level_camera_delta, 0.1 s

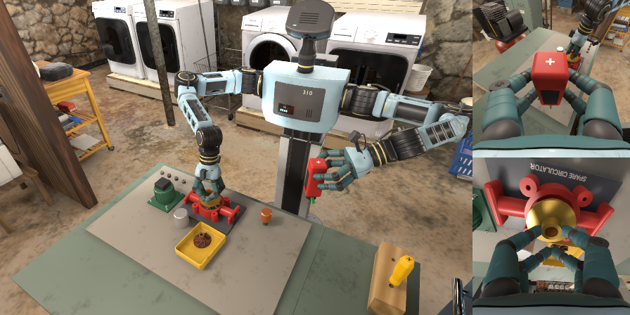R -111 669 664, -8 97 -23, 95 0 -32, 23, tips 18 -19 131, 19 20 131, -19 6 126, -19 -6 126. L 211 470 543, -90 44 2, 3 1 100, 35, tips 18 24 130, 19 -27 131, -19 -27 131, -19 24 131. Base. Camera 766, -1 60 80, 100 2 0

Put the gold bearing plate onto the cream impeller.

R501503499500500500485t500513496i500478492m500494497r500507497 L500499500500500500485t500470486i501546472m501546472r501456473 B500500500
